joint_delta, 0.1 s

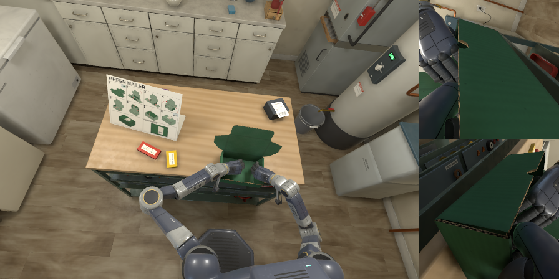R joints 40 43 -59 109 42 -75 -63, 534 -106 919, 70 -17 -69, 10 98 -15, 23, tips 12 29 123, 20 69 125, 4 65 125, -12 63 121, -28 65 110. L joints 41 88 -103 94 100 -23 -63, 550 37 898, 59 -14 -80, 9 99 -10, 34, tips 13 -23 123, 21 -72 126, 4 -71 125, -12 -72 121, -28 -73 109. Torso joints 514. Base. Camera 159 254 1972, 45 -6 -89, 5 -99 9

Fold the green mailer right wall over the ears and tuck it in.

R481520493491483479511484t501515496i500493499m500497499r500500500l500500500 L498482495489508495486499t518499500i500500500m500500500r500501500l500500500 T499 B500500500
